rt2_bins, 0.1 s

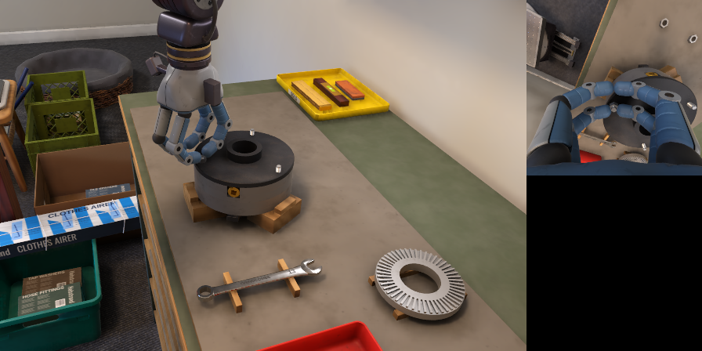R 745 226 105, 0 0 -100, 86 50 0, 0, tips 19 -8 131, 18 8 131, -18 11 132, -18 -13 131. Base. Camera 617 -377 483, 31 77 -56, 94 -35 4

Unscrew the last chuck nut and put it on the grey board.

0 128 128 128 128 128 128 255 127 125 127 128 130 127 128 126 127 128 130 128 128 128 128
